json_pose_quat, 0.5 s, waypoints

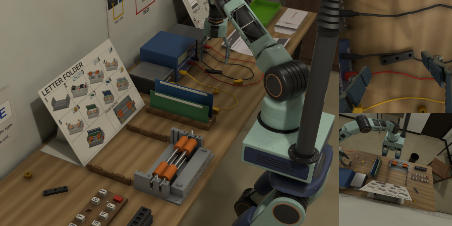R 464 -478 66, 0 0 -100, -96 -29 0, 98. Base. Camera -250 1302 1150, 38 -72 -58, -89 -46 0
{"arm": {"position": [0.464, -0.478, 0.066], "rotation": [0.000, -0.804, 0.595, -0.002], "gripper": 0.098}, "base": [0.000, 0.000, 0.000]}

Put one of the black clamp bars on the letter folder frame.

{"arm": {"position": [0.461, -0.476, 0.020], "rotation": [-0.001, -0.800, 0.600, -0.005]}}
